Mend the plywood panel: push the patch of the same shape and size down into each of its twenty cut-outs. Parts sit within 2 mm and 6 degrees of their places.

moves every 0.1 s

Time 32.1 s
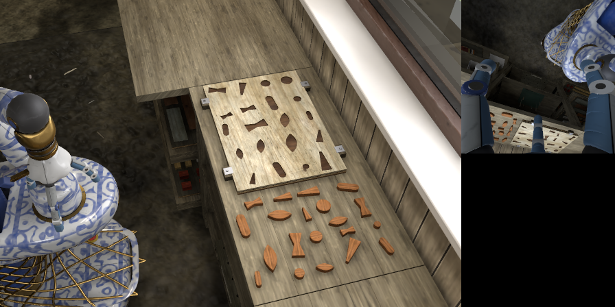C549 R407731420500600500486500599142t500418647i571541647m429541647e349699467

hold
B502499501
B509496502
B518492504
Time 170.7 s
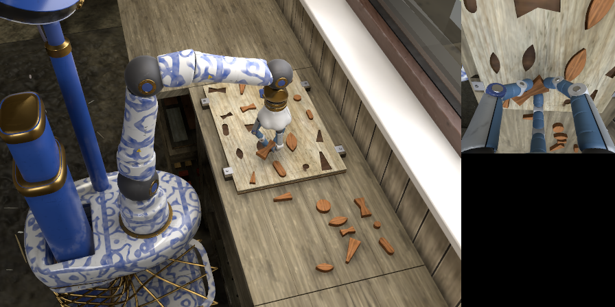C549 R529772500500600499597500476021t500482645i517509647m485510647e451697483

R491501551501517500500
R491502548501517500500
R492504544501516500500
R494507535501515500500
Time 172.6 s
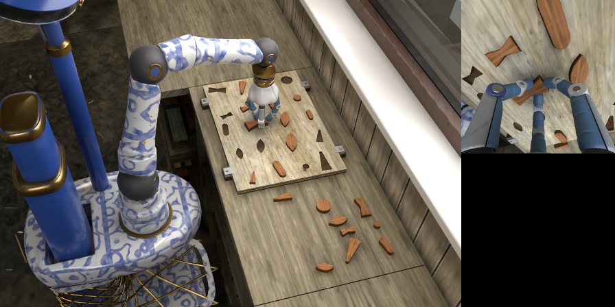C549 R524779529502600499579498439021t500482645i517509647m485510647e451701497

R500504499
Rt500501502i499501500m501499500
Rt500502503i498502500m501498500
Rt500503504i497502501m501497500
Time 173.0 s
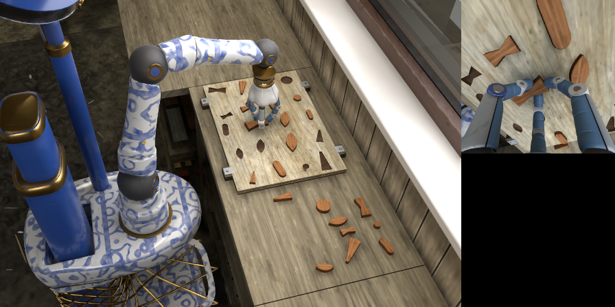C549 R524779529502600499579498439023t500482647i518510647m484510647e451701496

Rt500504502i495501500m502495499
Ri496500500m502495499
R501503499t500500499i499499499m501498499
R501501499t500498498i501499499m500500499
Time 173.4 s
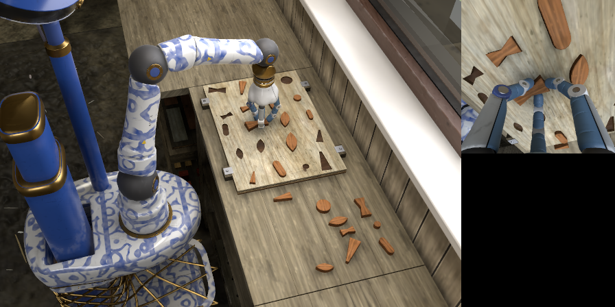C549 R524779529502600500579499439023t500483649i517512648m483511648e451701496

Rt500498498i502500499m499501499
Rt500498499i503501499
Rt500498500m498502500
R500498500t500493500i505503500m495503500
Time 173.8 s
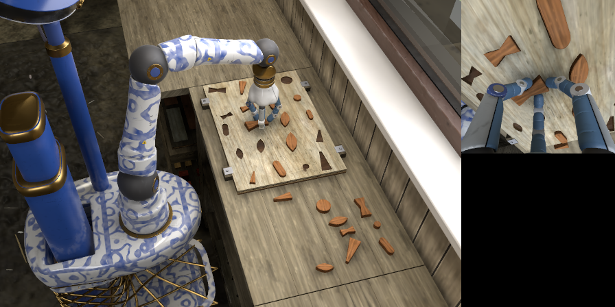C549 R524779529502600499579498439027t500480648i520512647m482512647e451701496

R500491500t500492499i504502500m495502500
R500485500t500495499i502501500
R500489500t500499500m499500500
Rt500501500i499499500
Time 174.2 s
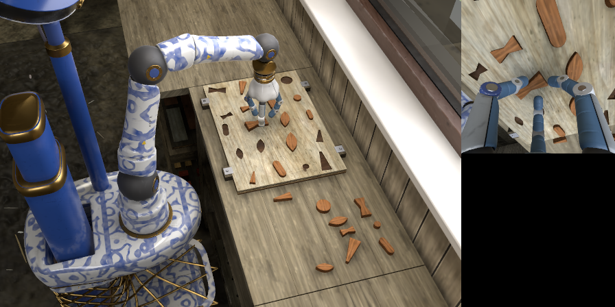C549 R524775529502600499579498439038t500473647i523514647m477514647e450700495

hold
hold
R497498499t500504500i497498500m503498500
R494497498t500506500i495497500m505496500
R494498498t500506500m505496500
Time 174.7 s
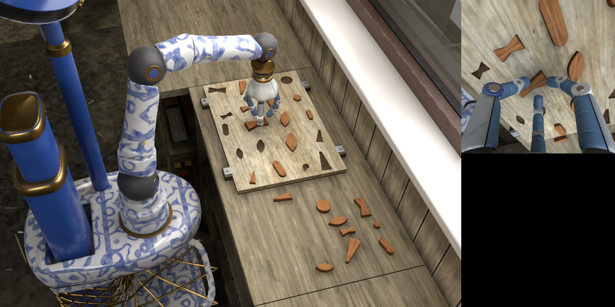C549 R523774528502600499579498439031t500477647i520512647m480512647e450700494

R496500498500500501500t500506500i495497500m506497500
R496500498t500506500i495497500m506497500
R495500498t500506500i495497500m506497500
R495500498t500506499i495497499m506496499
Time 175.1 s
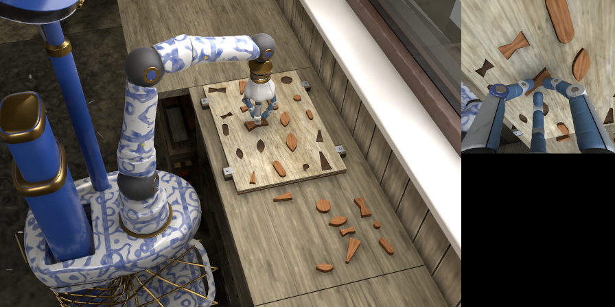C549 R521774528501600499579499439016t500484647i515508647m486508647e449699492

R496501499t500506499i495497499m506496499
R497501499501500501500t500505500i495497500m506497499
R497501499t500504500m505497500
Rt500504500i496498500m504498500
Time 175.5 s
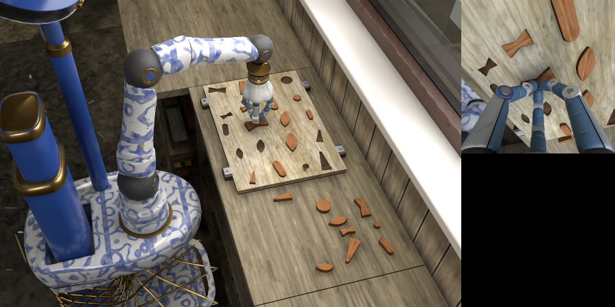C549 R519775527500600500579500439003t500491647i509505647m493504647e448698490

R499502500t500505500i495497500m504498500
R500506499i495497500
R500510499t500503499i496498498m505497498
R501512500t500505497i493496496m508495496
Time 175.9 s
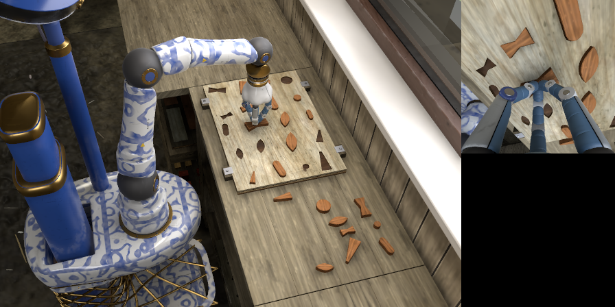C549 R519776527500600500579500439000t500493648i507504648m494504648e448698491

R501514500t500511494i487493492m514492492
R500516501t500516491i481490487m520489486
R500518501t500517490i479489486m521488485
Ri480489486
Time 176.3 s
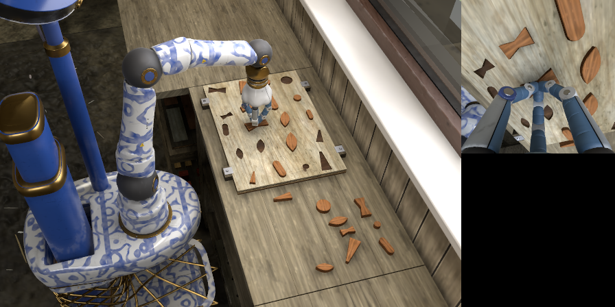C549 R519778527501600501579500439000t500494646i506503646m495503646e448698491

hold
hold
R502501498t500513493i483491489m517490489
R503487493t500500497i496498495m503498495
R507482479500495500500t500485500i512507500m488507500
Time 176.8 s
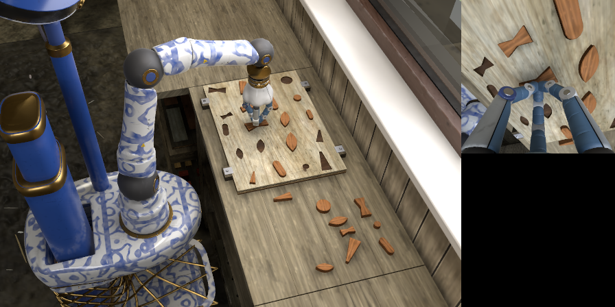C549 R519777526500600500579500439000t500494646i506503646m495503647e448699490

R511487466500490500500t500480500i517510500m482510500
R515494457500489500500
R515497453500488500500
R516499451499487500500e502499493
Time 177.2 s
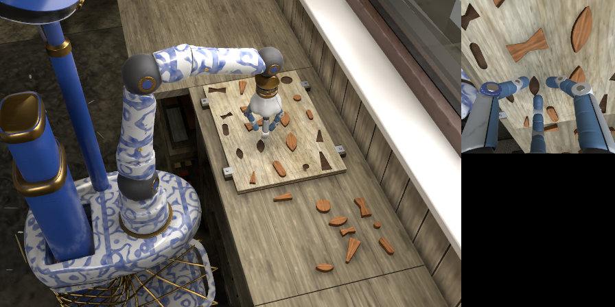C549 R525772508500600501588500453035t500474646i522512646m478512646e449697483

R517499451499488500500e504500497
R516500451500488500500e507501498
R516500450500487500500e509501500
R516500451499487500500e512503503
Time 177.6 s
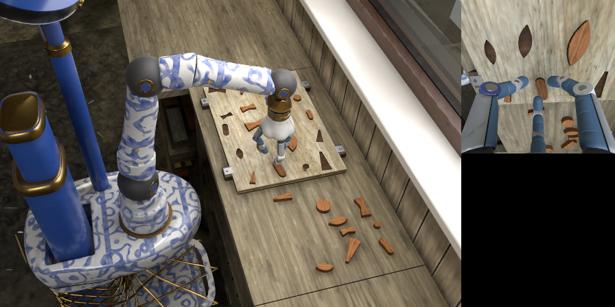C549 R532772487500600501595501470037t500473646i523513646m477513647e452697482

R517500451499488499500e516504505
R517500451499488499500
R517500451499487500500
R516501451499487500500
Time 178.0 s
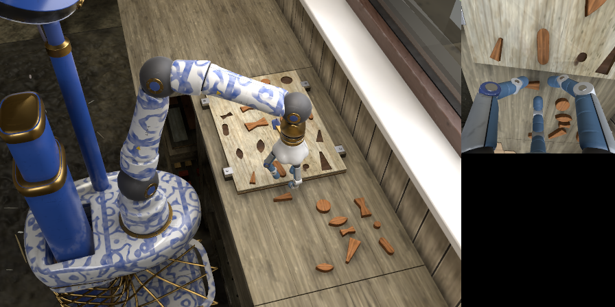C549 R538772468500600500599500486037t500473646i523513646m477513647e461700484

R516501451500488500500
R516500450500488499500
R517501451499487499500
R516501451499487499500
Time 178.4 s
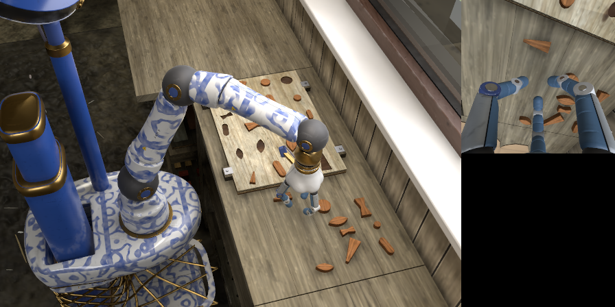C549 R545772443500600500600500507038t500473646i523513646m477513647e474704480

R516501451500487500500
R516501451500488500500e532518479
R516502451500488499500e530520476
R515504453499487499500
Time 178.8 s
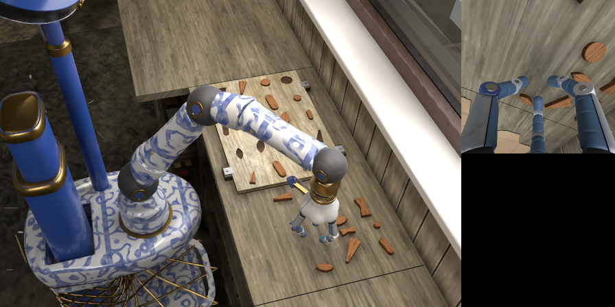C549 R552772422500600501597500526038t500473646i523513646m477513647e488712470

R513507457499487499500
R510510467500488499500
R507512477500489499500
R504510488499491499500
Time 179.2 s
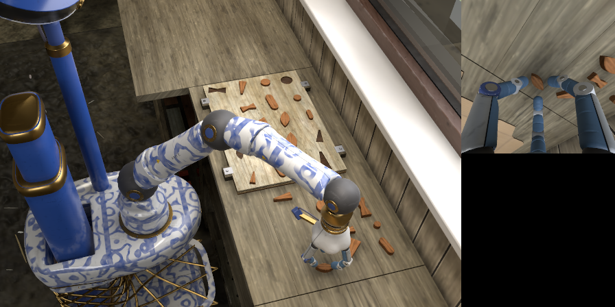C549 R557776407500600501590500543038t500473646i523513646m477513647e496720459

R502508495499494500500
hold
hold
R500499501500500499500
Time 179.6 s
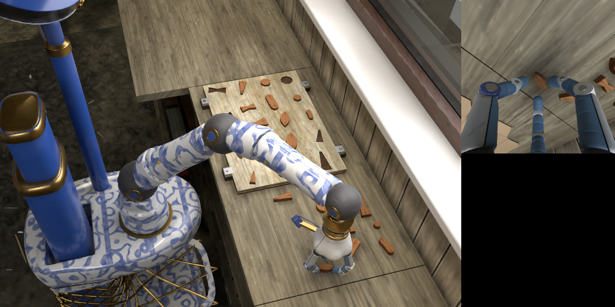C549 R557778406500600500588500548038t500473646i523513646m477513647e496721458

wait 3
R500500500
hold
hold
R500507500
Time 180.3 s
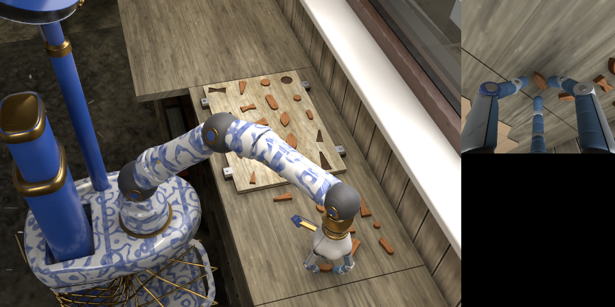C549 R557778406500600500588500548038t500473646i523513646m477513647e496720459

R500513500
R500511500
R500506499
R500503500
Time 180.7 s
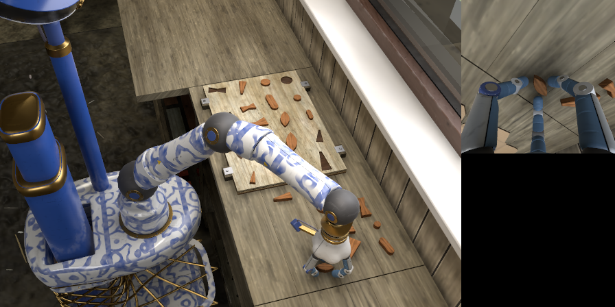C549 R557783406500600500588500548038t500473646i523513646m477513647e496721459

hold
hold
hold
Rt500508500i492495500m507496500
hold
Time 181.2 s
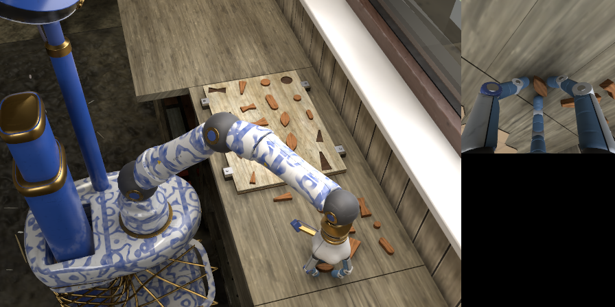C549 R557783406500600500588500548031t500477646i520511647m479512647e496721459

Ri493496500
hold
Ri498499500
Ri496499500m502499500
Rt500501501i495498500
Rt500502501i494498499m503499499
Ri494498498m504499498
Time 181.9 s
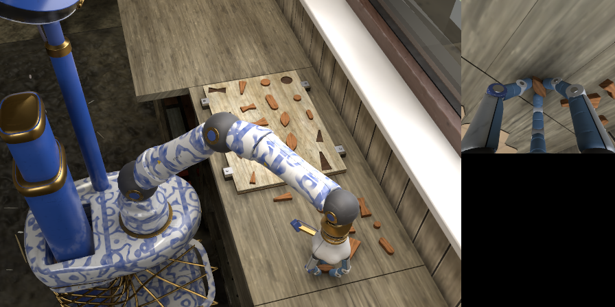C549 R557783406500600500588500548022t500481647i515509648m483510647e496721459

Ri494498497
Rt500502498i494498495m505499497
hold
R500499500
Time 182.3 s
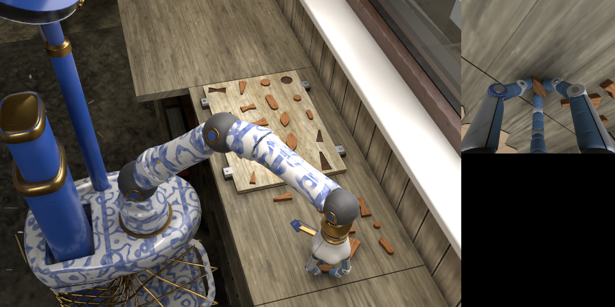C549 R557783406500600500588500548021t500481647i515509646m483509646e496721459

R500491500
R499482502500501500500
R493478512500505500500
R487479524500510500500
